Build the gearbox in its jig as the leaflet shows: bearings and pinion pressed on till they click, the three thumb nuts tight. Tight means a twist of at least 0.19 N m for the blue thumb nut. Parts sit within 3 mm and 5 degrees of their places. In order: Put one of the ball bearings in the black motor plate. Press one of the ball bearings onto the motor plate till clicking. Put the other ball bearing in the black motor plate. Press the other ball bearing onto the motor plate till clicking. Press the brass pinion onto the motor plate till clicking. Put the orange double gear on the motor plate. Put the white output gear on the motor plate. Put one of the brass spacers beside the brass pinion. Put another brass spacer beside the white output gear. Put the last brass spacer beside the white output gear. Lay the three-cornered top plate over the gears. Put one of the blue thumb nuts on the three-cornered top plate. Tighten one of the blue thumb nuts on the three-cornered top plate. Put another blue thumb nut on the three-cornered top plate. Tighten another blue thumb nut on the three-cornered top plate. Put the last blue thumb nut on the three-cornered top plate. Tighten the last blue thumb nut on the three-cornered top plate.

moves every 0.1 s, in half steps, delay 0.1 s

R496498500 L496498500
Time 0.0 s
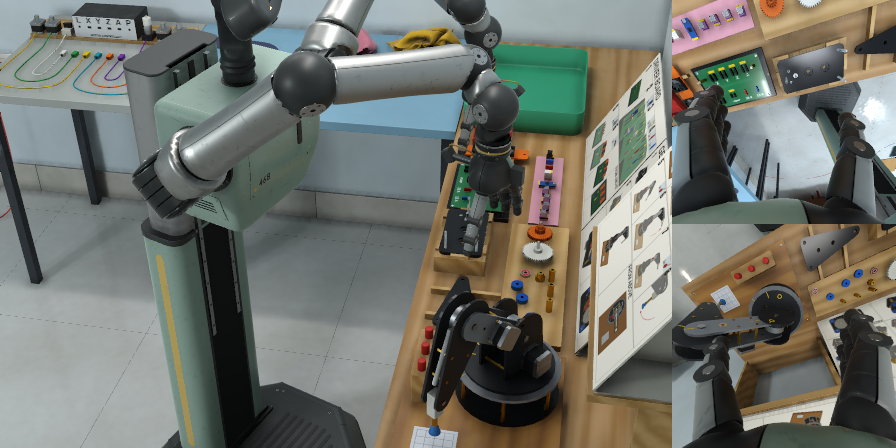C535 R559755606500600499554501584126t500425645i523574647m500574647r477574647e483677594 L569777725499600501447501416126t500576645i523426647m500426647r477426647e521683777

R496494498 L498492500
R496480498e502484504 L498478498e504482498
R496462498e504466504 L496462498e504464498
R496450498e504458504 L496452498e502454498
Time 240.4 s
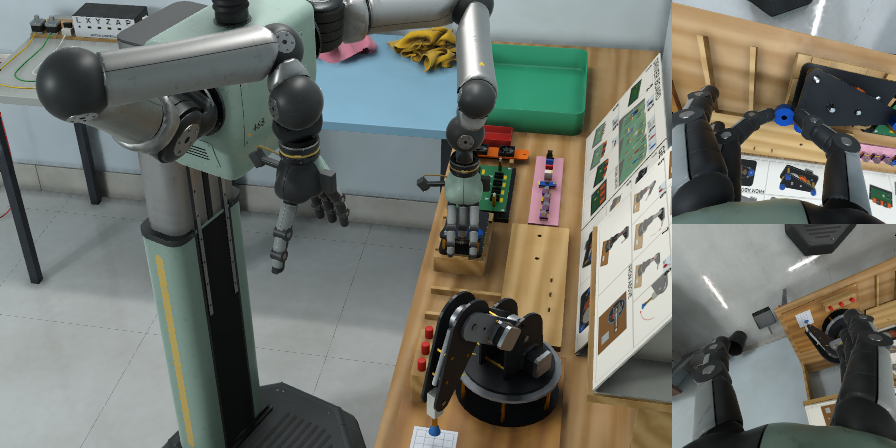C535 R482725560500600499554501584126t500425645i523574647m500574647r477574647e409651549 L556809683501600501503499600019t500520644i523422644m500483645r477419644e564712749

L466482543500414502500
L473484535502432502500
L486490519502462502500
L494496505500488500500
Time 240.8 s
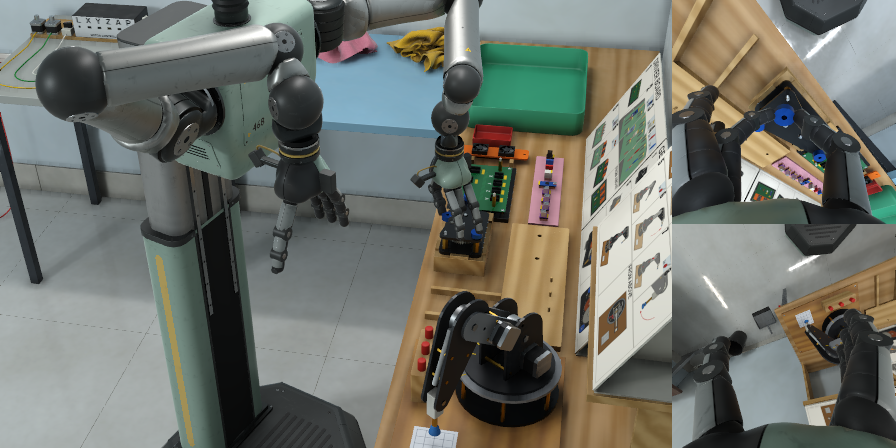C535 R481725560500600499554501584126t500425645i523574647m500574647r477574647e409651549 L550806691501600501448499585019t500520644i523422644m500483645r477419644e560710758

hold
hold
hold
hold
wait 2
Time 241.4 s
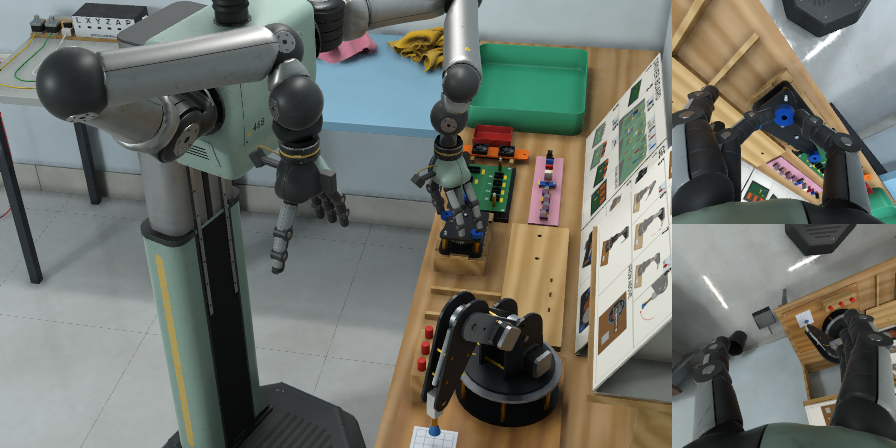C535 R482725560500600499554501584126t500425645i523574647m500574647r477574647e409651549 L550806691501600501446499584019t500520644i523422644m500483645r477419644e560710758

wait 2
L498516502
L496532504
L496536504
L498532502
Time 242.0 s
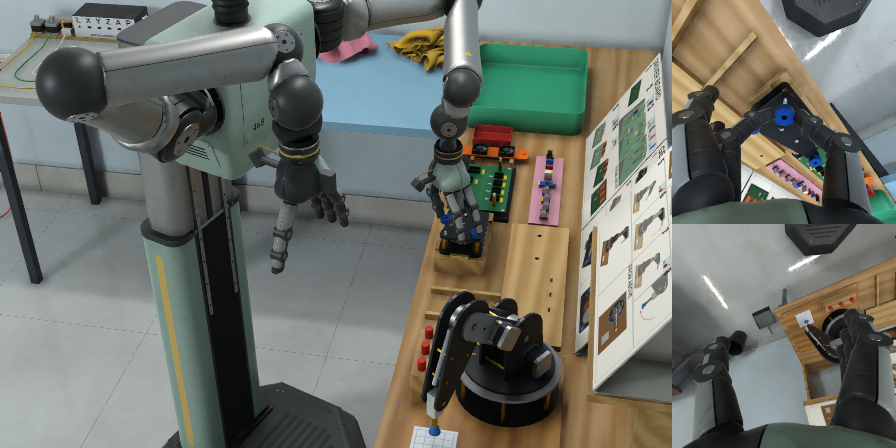C535 R482725560500600499554501584126t500425645i523574647m500574647r477574647e409651549 L549809692500600501446499584019t500520644i523422644m500483645r477419644e560712758

L498524502
L498514500
L498508500
L498504500
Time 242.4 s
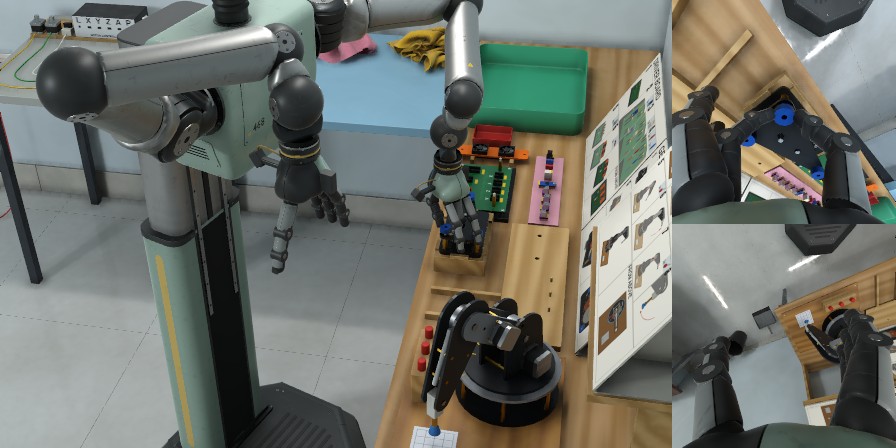C535 R482725560500600499554501584126t500425645i523574647m500574647r477574647e409651549 L550815692500600501446499584019t500520644i523422644m500483645r477419644e560714757

hold
hold
hold
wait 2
L498502502496548498500
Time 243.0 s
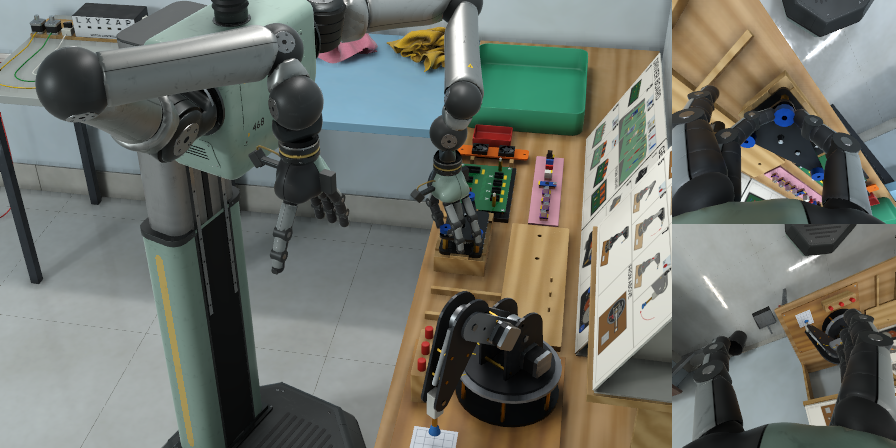C535 R482725560500600499554501584126t500425645i523574647m500574647r477574647e409651549 L550815692501600501446499584019t500520644i523422644m500483645r477419644e560714757

L498502502492598499500
L498502502494618499500e493494513
L500502502498618498500
L500502502500616498500
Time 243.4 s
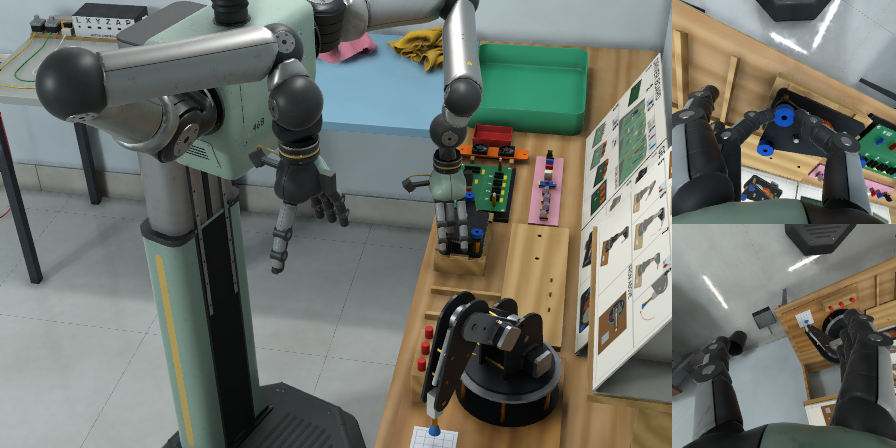C535 R481725560500600499554501584126t500425645i523574647m500574647r477574647e409651549 L549815692500600498502502600019t500519644i523422644m500483645r477419644e558713760

L500502502500618498500e503496494
L500502500500618498500
L500502500500616498500
L500502500498618500500e507492487
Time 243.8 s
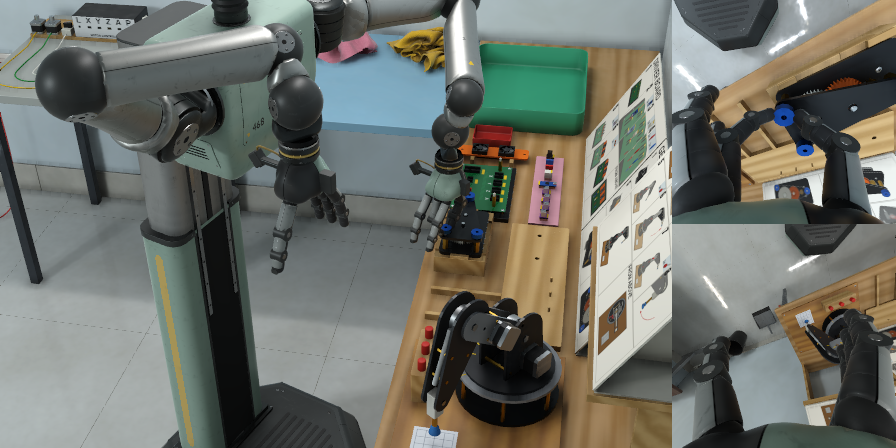C535 R481725560500600499554501584126t500425645i523574647m500574647r477574647e409650549 L549815692498600499578502562019t500519644i523422644m500483645r477419644e559713759

L502502500498618500500
L502502500500620498500
L500502500500618496500
L500502498500616498500e511492485
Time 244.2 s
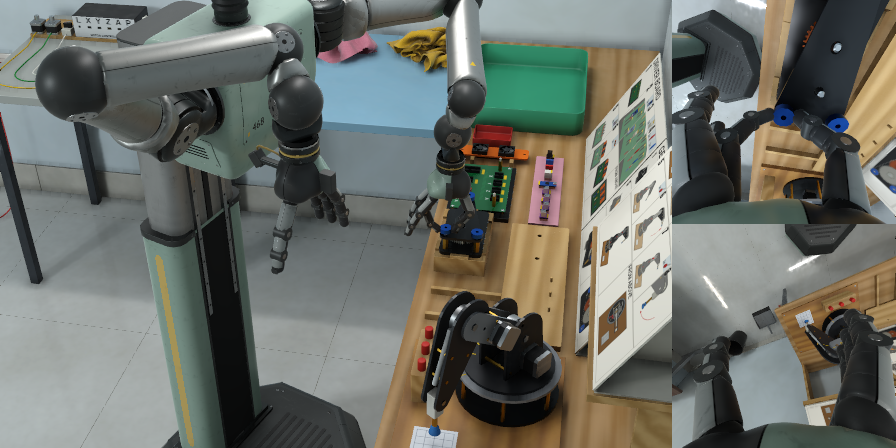C535 R481725560500600499554501584126t500425645i523574647m500574647r477574647e409650549 L550815692497600501597503477019t500519644i523422644m500483645r477419644e560711757

L500502498500618498500
L500502498498618498500
L498502498498620498500
L498502498500618498500e507494489
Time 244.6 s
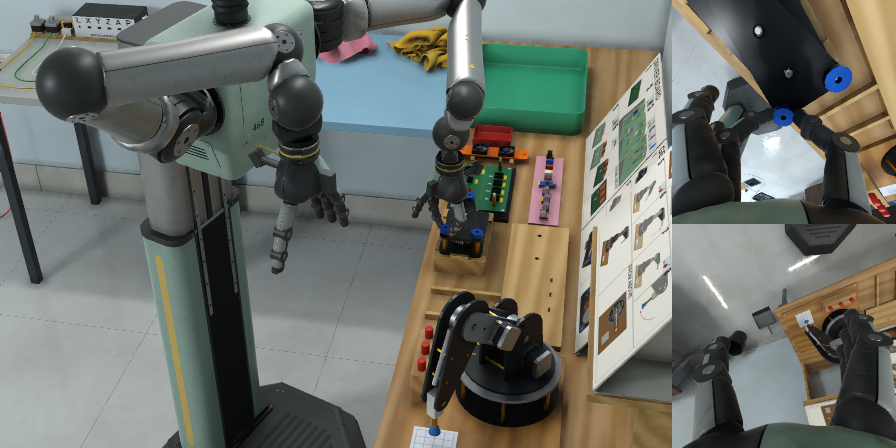C535 R482725560500600499554501584126t500425645i523574647m500574647r477574647e409651549 L550815692499600502544502410019t500518644i523422644m500482645r477419644e562710755

L498502498500618498500
L498502498500618498500
L498502498498618498500e502494496
L498502500498618498500
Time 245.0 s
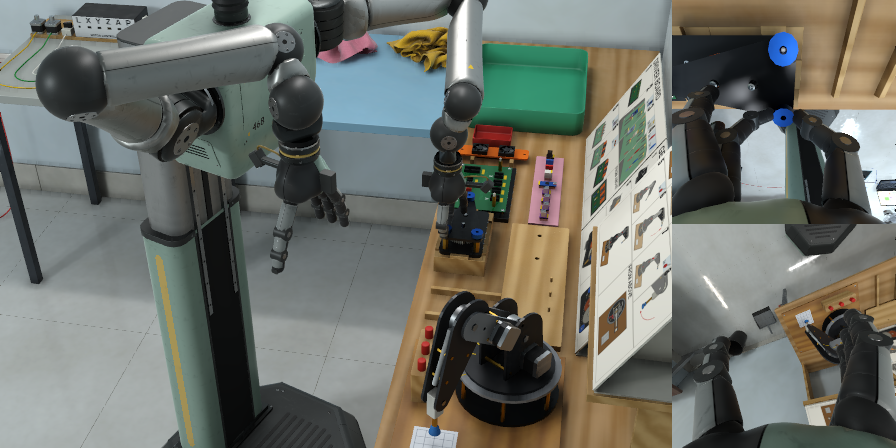C535 R482725560500600499554501584126t500425645i523574647m500574647r477574647e409651549 L550815692501600503449503414019t500518644i523422644m500482645r477419644e563709754

L498502500498610498500
L498502500500568500500
L498502500500524500500
hold
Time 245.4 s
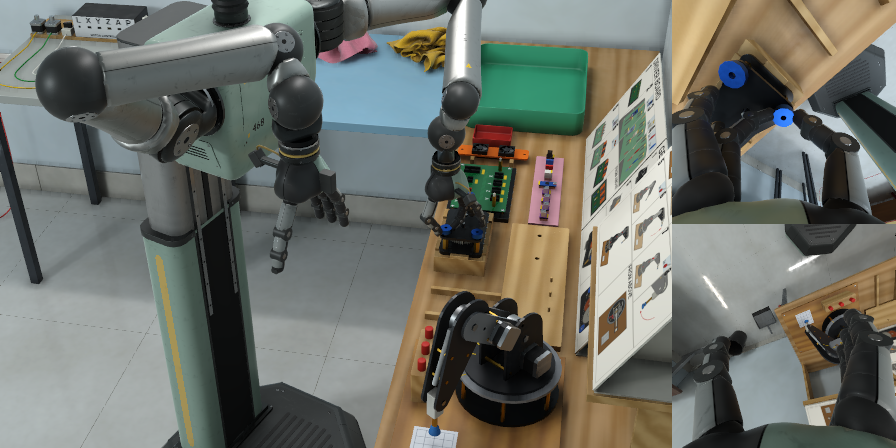C535 R482725560500600499554501584126t500425645i523574647m500574647r477574647e409651549 L550815692502600501408503460019t500518644i523422644m500482645r477419644e562708754

hold
hold
L498502498500498500500t500489495i500500501m500519493
Lt500495499m500508498
